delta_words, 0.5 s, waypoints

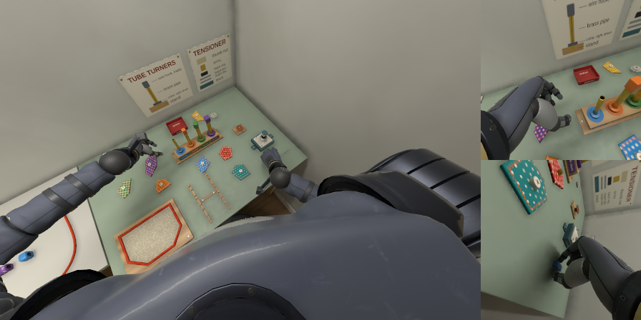R 156 685 325, 46 82 34, -59 0 81, 11, tips 15 28 124, 15 65 126, 6 43 74, -10 40 66, -21 39 60. L -356 596 337, 33 90 27, 63 0 -78, 24, tips 15 -20 124, 15 -74 125, 6 -43 74, -10 -40 66, -22 -39 59. Base. Camera 1499, 0 90 43, 100 0 0

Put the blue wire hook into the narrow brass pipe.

R down 1 tipaway 0 close 11t501507500i501490500m500500500r500500500l500500500 L right 0t500500500i500500500m500500500r500500499l500500500 B500500500
